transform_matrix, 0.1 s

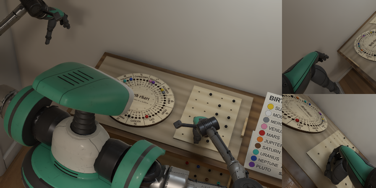R 490 -209 18, 0 1 -100, 89 46 1, 0, tips 18 34 106, 19 56 108, 6 43 69, -10 40 61, -21 39 55. L 431 397 286, 0 1 -100, -100 0 0, 96, tips 15 12 123, 21 -106 124, 4 -106 125, -13 -107 122, -28 -104 102. Base. Camera -614 -561 1414, 61 33 -72, 53 -85 5
right matrix: -0.456 0.890 0.003 0.490 0.890 0.456 0.009 -0.209 0.007 0.007 -1.000 0.018; gripper: 0.000; thumb: 0.018 0.034 0.106; index: 0.019 0.056 0.108; middle: 0.006 0.043 0.069; ring: -0.010 0.040 0.061; little: -0.021 0.039 0.055
left matrix: -0.002 -1.000 0.000 0.431 -1.000 0.002 0.006 0.397 -0.006 0.000 -1.000 0.286; gripper: 0.096; thumb: 0.015 0.012 0.123; index: 0.021 -0.106 0.124; middle: 0.004 -0.106 0.125; ring: -0.013 -0.107 0.122; little: -0.028 -0.104 0.102
base: 0.000 0.000 0.000

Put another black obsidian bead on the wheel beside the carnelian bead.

right matrix: -0.456 0.890 0.003 0.489 0.890 0.456 0.009 -0.203 0.007 0.007 -1.000 0.035; gripper: 0.001; thumb: 0.018 0.037 0.105; index: 0.019 0.052 0.106; middle: 0.006 0.043 0.067; ring: -0.010 0.041 0.060; little: -0.021 0.040 0.054
